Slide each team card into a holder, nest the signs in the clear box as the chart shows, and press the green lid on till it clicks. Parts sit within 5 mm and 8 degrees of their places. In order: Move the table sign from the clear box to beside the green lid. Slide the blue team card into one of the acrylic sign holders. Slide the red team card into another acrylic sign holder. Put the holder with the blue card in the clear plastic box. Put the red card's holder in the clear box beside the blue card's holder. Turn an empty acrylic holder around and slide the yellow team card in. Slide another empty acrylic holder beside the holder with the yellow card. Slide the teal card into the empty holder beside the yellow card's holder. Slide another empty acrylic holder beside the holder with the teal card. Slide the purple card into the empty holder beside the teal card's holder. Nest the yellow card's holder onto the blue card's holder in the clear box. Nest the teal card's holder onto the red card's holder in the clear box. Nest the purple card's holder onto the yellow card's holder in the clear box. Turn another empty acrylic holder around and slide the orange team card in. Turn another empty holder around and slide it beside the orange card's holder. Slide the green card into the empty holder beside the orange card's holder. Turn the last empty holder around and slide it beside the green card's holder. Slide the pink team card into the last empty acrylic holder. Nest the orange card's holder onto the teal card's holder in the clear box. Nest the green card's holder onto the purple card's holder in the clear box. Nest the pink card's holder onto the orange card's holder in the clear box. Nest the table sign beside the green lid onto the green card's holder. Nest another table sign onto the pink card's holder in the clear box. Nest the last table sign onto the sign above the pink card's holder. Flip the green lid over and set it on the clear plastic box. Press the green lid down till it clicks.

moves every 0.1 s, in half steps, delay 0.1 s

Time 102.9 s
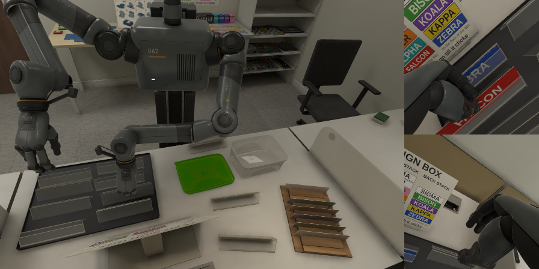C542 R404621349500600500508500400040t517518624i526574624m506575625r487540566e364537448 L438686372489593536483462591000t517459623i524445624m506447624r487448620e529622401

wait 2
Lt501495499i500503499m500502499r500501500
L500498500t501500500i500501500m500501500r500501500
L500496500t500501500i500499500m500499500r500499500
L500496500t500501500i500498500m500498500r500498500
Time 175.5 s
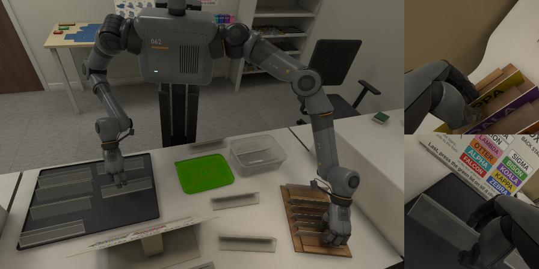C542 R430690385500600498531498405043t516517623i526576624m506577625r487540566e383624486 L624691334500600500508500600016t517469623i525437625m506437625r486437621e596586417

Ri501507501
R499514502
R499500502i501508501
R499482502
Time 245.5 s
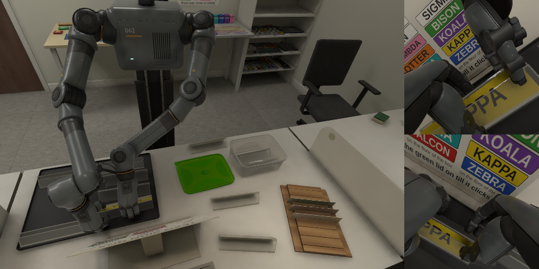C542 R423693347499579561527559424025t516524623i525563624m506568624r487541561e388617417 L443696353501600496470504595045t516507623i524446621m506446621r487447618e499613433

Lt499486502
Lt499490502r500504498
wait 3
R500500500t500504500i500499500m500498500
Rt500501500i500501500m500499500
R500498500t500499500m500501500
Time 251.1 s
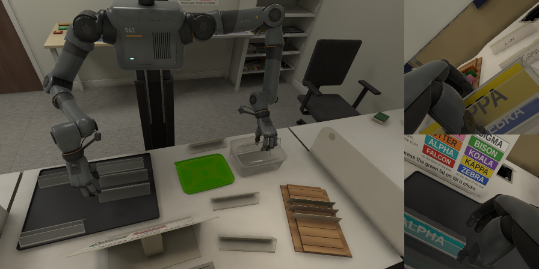C542 R413680370512596524522521405042t517518624i526576624m506577624r487541566e354629458 L581673418509595469473533591045t516508623i524446621m506446620r487447617e577561501

L506540476483500495500
L504558486490500498500
L501568498
L500564500e498566495
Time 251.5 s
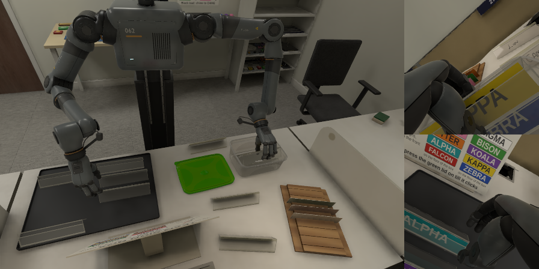C542 R413680370512596524522521405042t517518624i526576624m506577624r487541566e354629458 L582684414511591460474541587045t516508623i524446621m506446620r487447617e579573495

R500500500 L499552502e496556509
L503536503e495540511
L500516500
hold
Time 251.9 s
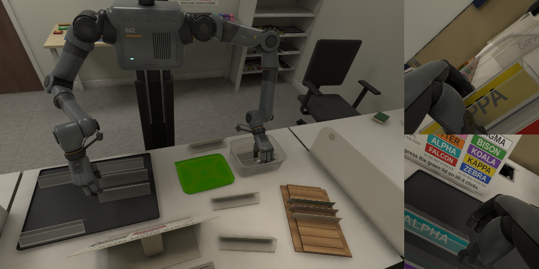C542 R413680370512596524522521405042t517518624i526576624m506577624r487541566e354629458 L582692414511591460474541587045t516508623i524446621m506447620r487447617e578582497

L500500500
hold
Lt499500500i500497500m500496501r500496501
Lt499500500
Lt500499500r500496501
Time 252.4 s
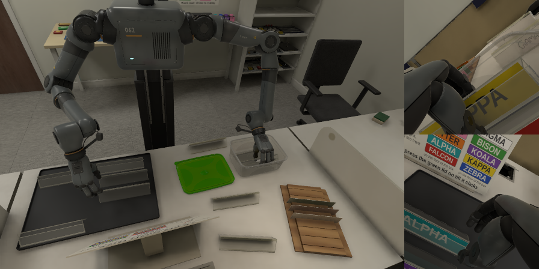C542 R413680370512596524522521405042t517518624i526576624m506577624r487541566e354629458 L582692414511591460474541587048t515509623i524444621m506445621r487445618e578582497

Lt501500500i500496501m500496501r500496501
Lm500496501
Lm500496501r500499500
Lm500497501
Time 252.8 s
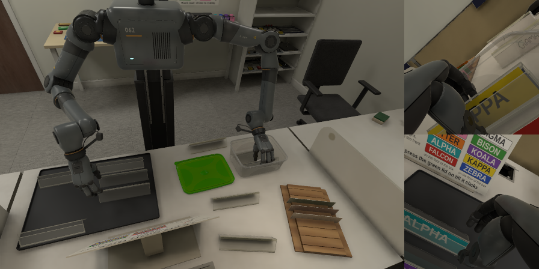C542 R413680370512596524522521405042t517518624i526576624m506577624r487541566e354629458 L582692414511591460474541587051t516508623i525440622m506440622r486441619e578582497

hold
Lm500499500
Lm500502499
Lm500504499
hold
Lm500501500
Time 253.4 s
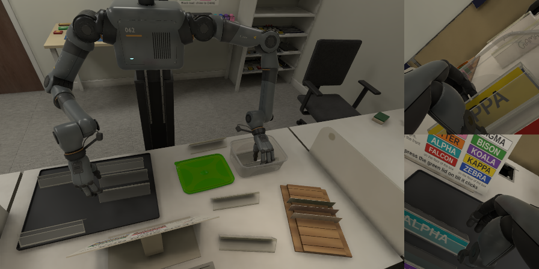C542 R413680370512596524522521405042t517518624i526576624m506577624r487541566e354629458 L582692414511591460474541587051t516508623i525440622m506442621r486441619e578582497

L500498500m500499500
L499490502
L497478503i500501500m500499501r500500501
L496458505i500503500m500501501
L498438504
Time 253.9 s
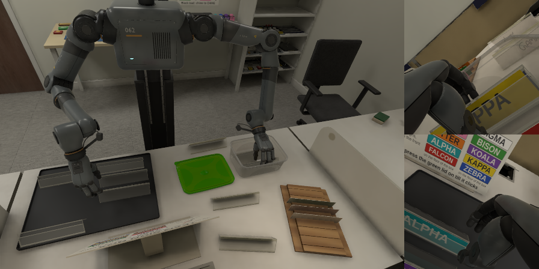C542 R413680370512596524522521405042t517518624i526576624m506577624r487541566e354629458 L581689414511591460474541587051t516508623i525440622m506441622r486441619e578578498

L498422504506500501500m500501501r500500501
L499418506512500503500i500502500
L499438513521500507500i500502500m500500501
L498462519530498511500m500499501
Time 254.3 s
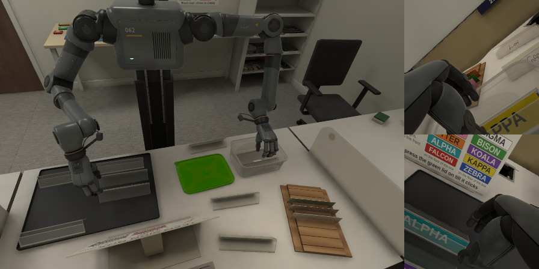C542 R413680370512596524522521405042t517518624i526576624m506577624r487541566e354629458 L581673416510594466473535590049t516508623i524444622m506442623r486441620e577561502

L498472521535498511500m500499501
L498476521535498511500i500499501
L497478518531498509500i500499501
L496482514525500508500
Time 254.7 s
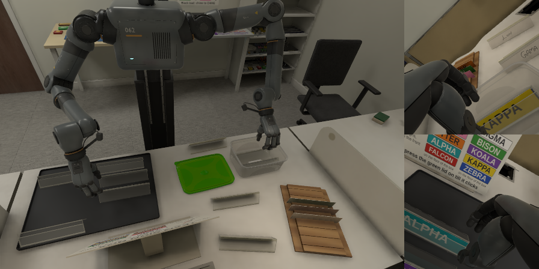C542 R413680370512596524522521405042t517518624i526576624m506577624r487541566e354629458 L581667421503600491470509595049t516508623i524444623m506441624r486441621e575552504

L498490510513500506500i500499501
L500496504504500502500
L502500501i500498501
hold
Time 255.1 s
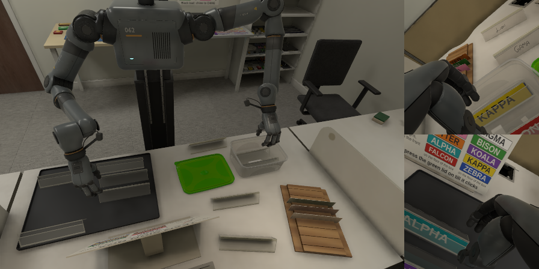C542 R413680370512596524522521405042t517518624i526576624m506577624r487541566e354629458 L580666424500600500470500595050t516508623i524442624m506441624r486441621e574550505

hold
R503516493507498499500 L467500486t501494501i501486500m500486500r499485501
R508534486513494499500 L432500471t501488501i502484500m500484500r499484500
R512544488511494500500 L408504465t501485501
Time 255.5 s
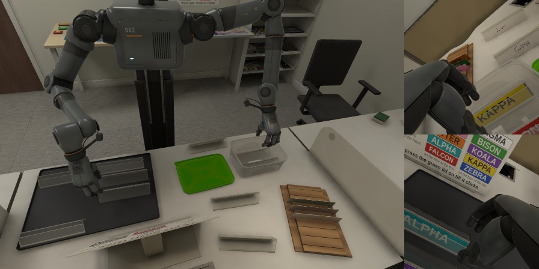C542 R413682369512595528524524406042t517518624i526576624m506577624r487541566e356629455 L576666422500600500470500595055t517505623i525434625m506433625r486433621e575552504

R511546494 L401504462t500488500
R511544500502500501500 L397502460500502500500t500488500
R510536502 L397502462t500497500
R506522502 L397502462t500495500i500502500m500501500e510560461
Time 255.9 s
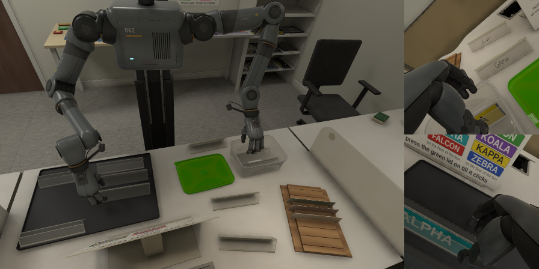C542 R416692368511594532525529408042t517518624i526576624m506577624r487541566e360631453 L555666413500600501470499595047t517489624i526426625m506425624r485425621e578562499

L397502460t500496500i500499500m500500501e508562451
L396502457500502500500t500494500i500499500m500500501
L397502460t500497500i500500501m500500499
L397502460t500494499i500503500m500502499
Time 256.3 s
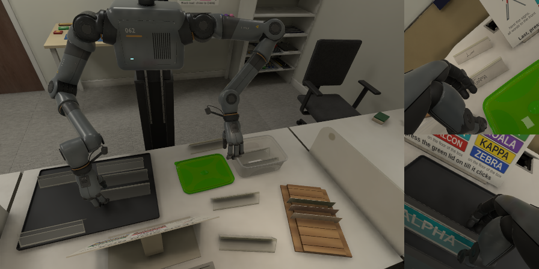C542 R416694368511594532525528407042t517518624i526576624m506577624r487541566e360631453 L533667405500600501471499596043t517484624i526425625m506425625r485425621e578577488

L397502460t500498500i500501500m500500499
L399502461i500499499m500499500e471568422
L396502459502502501500i500498500
L398502458
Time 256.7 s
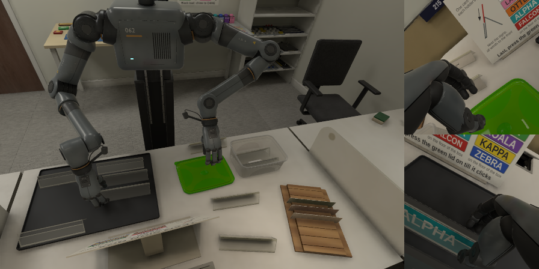C542 R416694368511594532525528407042t517518624i526576624m506577624r487541566e360631453 L511667397500600501471499596039t517482624i526426624m506425624r485425621e572593471

L397502460
L397502460t500499500e437550423
L399502461e432540425
L397500460499502502500e426534429
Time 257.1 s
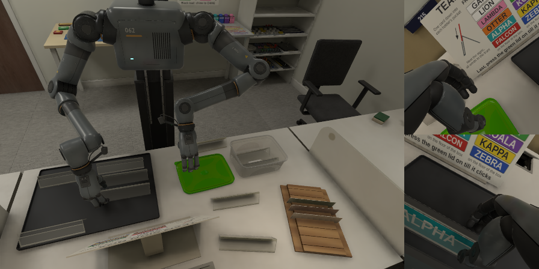C542 R416694368511594532525528407042t517518624i526576624m506577624r487541566e360631453 L489667388500600502472498596040t517482624i526425625m506425624r485425621e558604455

L397502462e421530435
L399504461e417526440
L401510462e413522445
L416534468500500500500
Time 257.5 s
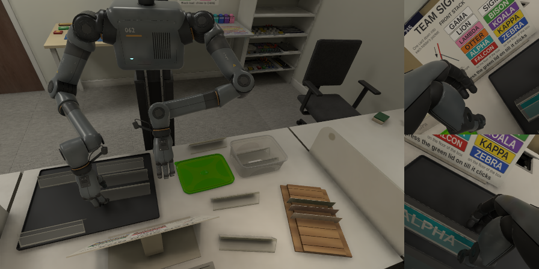C542 R416694368511594532525528407042t517518624i526576624m506577624r487541566e360632453 L467668380499600502473498596039t517481624i526425625m506425624r485425621e540610441

L433560473
L461574485
L483572495499502502500
L498546499
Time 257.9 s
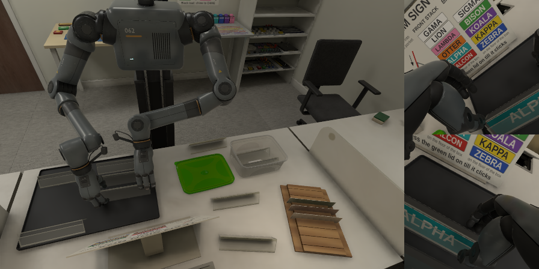C542 R416694368511594532525528407042t517518624i526576624m506577624r487541566e360632453 L454681375500600503473497596039t517481624i526425625m506425624r485425621e528616439

hold
L504502502
hold
hold
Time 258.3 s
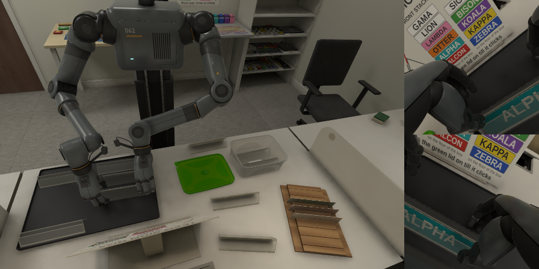C542 R416694368511594532525528407042t517518624i526576624m506577624r487541566e360632453 L454685375499600503474497596039t517481624i526425625m506425624r485425621e527616440

L500500500
Lt500512500i500502501m500503501r500502501
Lt503510501
Lt503510501i500502501r500502501
Lt502507500i500503500m500503500r500503501
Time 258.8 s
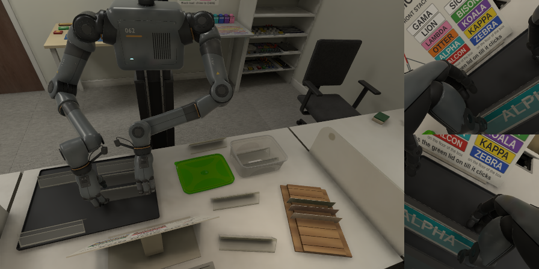C542 R416694368511594532525528407042t517518624i526576624m506577624r487541566e360632453 L454685375499600503474497596047t519490624i526427626m506428625r485427621e527616440

Lt500507500i500504500m500503501r500503500
Lt499507500i500504500r500504500
Lt499505500i500504500m500503500r500504500
Lt499506499i500505499m500504499r500504500
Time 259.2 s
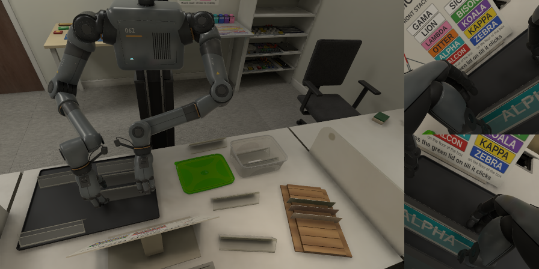C542 R416694368511594532525528407042t517518624i526576624m506577624r487541566e360632453 L454685375499600503474497596052t519499625i525431626m506431626r485431622e527616440

Lt499507499i500505499m500504499r500504499
Li500504499m500504499r500504499
Lt499505500i500504500m500504500r500504499
Lt499506499
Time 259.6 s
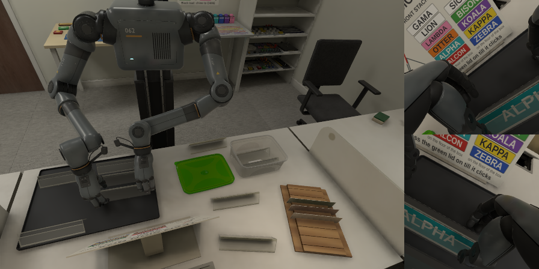C542 R416694368511594532525528407042t517518624i526576624m506577624r487541566e360632453 L454685375499600503474497596054t518506624i525437625m506436625r486436621e527616440

Lt499506499m500502500
Rt500506500i500496500m500495500 Lt500505499
Lt500504499
Rt500506500i500496500m500495500
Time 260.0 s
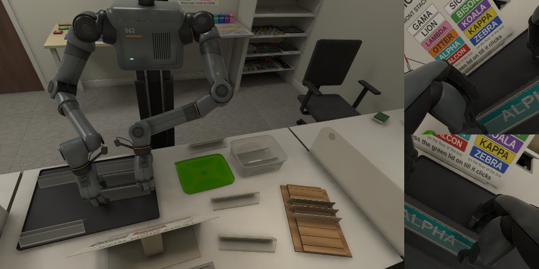C542 R416694368511594532525528407037t517521624i526574624m506574624r487541566e360632453 L454685375499600503474497596058t517513622i525439625m506438625r486438621e527616440

Rt500505500i500496500m500495500
Rt500504500i500496500m500495500
Rt500499500i500496500m500501500
Ri500496500m500501500
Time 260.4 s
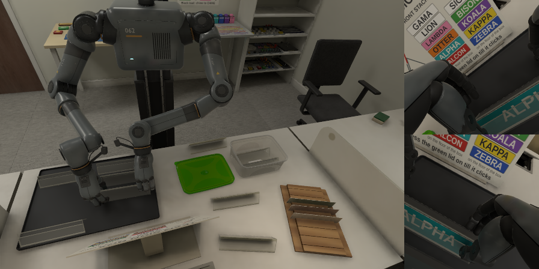C542 R416694368511594532525528407029t517524624i526569624m506570625r487541566e360632453 L454685375499600503474497596060t517515621i525439625m506438625r486438621e527616440

Ri500496500
Ri500496500
Ri500496500
Ri500496500
